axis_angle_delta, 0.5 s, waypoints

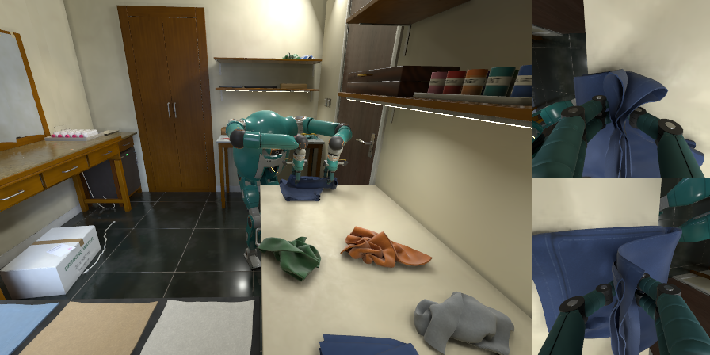R 462 -31 863, -23 10 -97, -88 40 26, 0, tips 0 -8 143, 12 9 146, -12 9 146. L 532 132 861, -24 11 -97, 88 -41 -26, 0, tips 0 7 143, 12 -9 145, -12 -9 145. Base. Camera 1478 -727 1347, -83 42 -36, 45 89 1

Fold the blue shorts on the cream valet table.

right position: 0.7 -0.3 -2.1; rotation: 0.39 0.92 -0.06 12.0; thumb: 0.0 2.3 -1.4; index: 0.0 -2.0 -1.0; middle: 0.0 -2.1 -1.0
left position: 0.6 -0.2 -2.3; rotation: 0.46 0.89 0.01 12.2; thumb: 0.0 -2.1 -1.3; index: 0.0 1.8 -0.9; middle: 0.0 1.8 -0.9
